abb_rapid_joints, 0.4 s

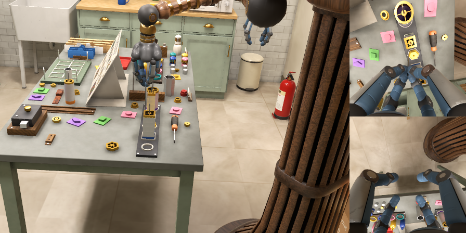R joints 68 80 -88 129 83 -98 -30, 525 -302 308, 0 0 -100, 0 100 0, 69, tips 0 -45 179, 44 0 179, 0 44 179, -44 0 179. L joints -42 89 106 123 -80 -77 -1, 542 363 216, 1 0 -100, -14 -99 0, 0, tips 0 9 178, 9 0 179, -1 -8 179, -9 1 179. Torso joints 519. Base. Camera -680 1238 872, 67 -57 -48, -62 -78 6
T_ROB_R: MoveAbsJ [68.3,79.5,-87.6,129.3,83.2,-98.4,-29.7], vmax, fine, tool0;
T_ROB_R: g_MoveTo 69.2;
T_ROB_R: Set_thumb [0.0,-44.5,179.2];
T_ROB_R: Set_index [44.4,0.0,178.8];
T_ROB_R: Set_middle [0.0,44.3,178.7];
T_ROB_R: Set_ring [-44.3,0.0,178.8];
T_ROB_L: MoveAbsJ [-41.7,89.1,105.9,123.0,-79.6,-77.3,-0.9], vmax, fine, tool0;
T_ROB_L: g_MoveTo 0.0;
T_ROB_L: Set_thumb [0.0,9.4,178.2];
T_ROB_L: Set_index [8.8,0.0,179.1];
T_ROB_L: Set_middle [-0.8,-8.2,179.1];
T_ROB_L: Set_ring [-8.8,0.8,178.5];
Set_torso [519.1];
Set_base [0.0,0.0,0.0];

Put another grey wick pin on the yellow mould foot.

T_ROB_R: MoveAbsJ [68.2,79.5,-87.6,129.2,83.2,-98.4,-29.7], vmax, fine, tool0;
T_ROB_R: g_MoveTo 69.0;
T_ROB_R: Set_index [44.5,0.0,179.1];
T_ROB_R: Set_middle [0.0,45.0,179.0];
T_ROB_R: Set_ring [-45.0,0.0,179.1];
T_ROB_L: MoveAbsJ [-43.0,88.0,108.5,127.1,-76.8,-76.7,-4.1], vmax, fine, tool0;
T_ROB_L: Set_thumb [0.0,-4.4,169.8];
T_ROB_L: Set_index [-11.9,0.0,165.6];
T_ROB_L: Set_middle [-0.5,13.2,165.5];
T_ROB_L: Set_ring [11.7,-0.2,165.2];
